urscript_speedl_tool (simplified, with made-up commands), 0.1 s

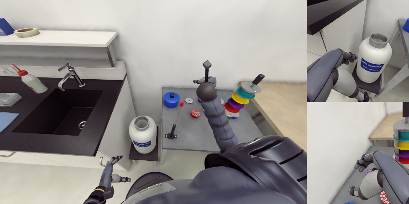R 271 367 484, -19 53 82, 97 0 23, 44, tips 15 18 124, 24 76 125, 6 76 125, -10 41 66, -21 39 60. L -150 626 88, 55 77 33, 52 -1 -85, 96, tips 15 12 123, 21 -106 124, 4 -106 125, -13 -107 122, -28 -104 102. Base. Head -21 49. Camera 1134, 0 76 65, 100 0 0

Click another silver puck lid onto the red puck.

right: speedl(in_tool([-0.004, 0.002, -0.002, 0.00, 0.00, 0.00]), a=5)
right: rq_move(139)
right: set_thumb([0.000, 0.000, 0.000])
right: set_index([0.000, 0.000, 0.000])
right: set_middle([0.000, 0.000, 0.000])
right: set_ring([0.000, 0.000, 0.000])
right: set_little([0.000, 0.000, 0.000])
left: speedl(in_tool([0.000, 0.000, 0.000, 0.00, 0.00, 0.00]), a=5)
left: rq_move(0)
left: set_thumb([0.000, 0.000, 0.000])
left: set_index([0.000, 0.000, 0.000])
left: set_middle([0.000, 0.000, 0.000])
left: set_ring([0.000, 0.000, 0.000])
left: set_little([0.000, 0.000, 0.000])
set_base([-0.007, 0.000, -0.01])
set_head([0.00, 0.00])
